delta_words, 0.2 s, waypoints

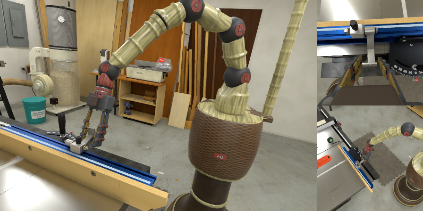R -226 353 601, -14 92 -37, -93 0 36, 54. Camera 1277, 3 30 95, 99 -11 0

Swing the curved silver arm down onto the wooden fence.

R right 0 close 21
